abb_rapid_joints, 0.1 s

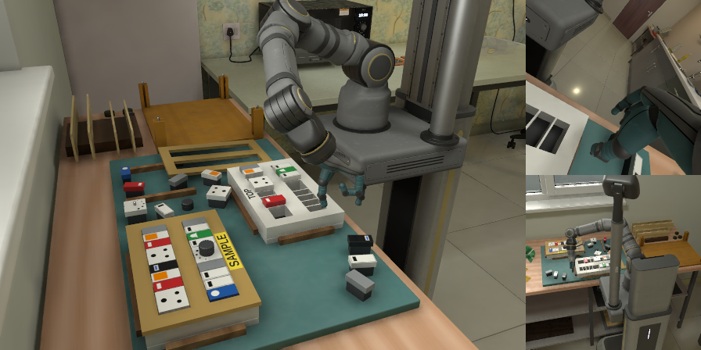R joints -1 62 65 85 -19 75 -103, 300 328 894, -1 -1 -100, -96 26 0, 35, tips 13 7 104, 13 72 105, 5 36 62. Torso joints 536. Base. Camera 681 949 1321, -30 -83 -46, -94 34 0
MoveAbsJ [-0.8,61.8,64.8,85.3,-19.1,75.3,-102.5], vmax, fine, tool0;
g_MoveTo 34.6;
Set_thumb [12.6,6.8,104.2];
Set_index [12.6,71.6,105.1];
Set_middle [5.4,36.4,62.4];
Set_torso [536.4];
Set_base [0.0,0.0,0.0];

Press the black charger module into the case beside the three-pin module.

MoveAbsJ [-10.5,65.4,62.5,76.0,-18.9,72.9,-97.2], vmax, fine, tool0;
g_MoveTo 34.2;
Set_thumb [12.6,6.7,104.3];
Set_index [12.6,71.8,105.1];
Set_middle [5.4,36.4,61.9];
Set_base [0.0,-0.1,0.0];
